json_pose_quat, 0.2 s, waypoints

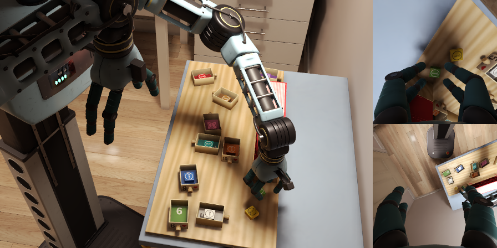R 335 -94 1312, 0 0 -100, 0 100 0, 112, tips 19 -66 131, 19 66 131, -19 66 131, -19 -66 131. L 533 185 870, 0 0 -100, -55 -84 0, 34, tips 19 25 131, 19 -25 131, -19 -25 131, -19 25 131. Base. Camera 718 -492 1873, -36 56 -74, 85 53 -1
{"right": {"position": [0.335, -0.094, 1.312], "rotation": [0.001, 0.000, -1.000, 0.000], "gripper": 0.112, "thumb": [0.019, -0.066, 0.131], "index": [0.019, 0.066, 0.131], "middle": [-0.019, 0.066, 0.131], "ring": [-0.019, -0.066, 0.131]}, "left": {"position": [0.533, 0.185, 0.870], "rotation": [0.000, -0.958, 0.285, -0.001], "gripper": 0.034, "thumb": [0.019, 0.025, 0.131], "index": [0.019, -0.025, 0.131], "middle": [-0.019, -0.025, 0.131], "ring": [-0.019, 0.025, 0.131]}, "base": [0.000, 0.000, 0.000]}

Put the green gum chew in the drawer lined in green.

{"right": {"position": [0.336, -0.094, 1.312]}, "left": {"position": [0.533, 0.185, 0.867], "rotation": [0.001, -0.959, 0.285, -0.001], "thumb": [0.019, 0.024, 0.131], "index": [0.019, -0.024, 0.131]}}
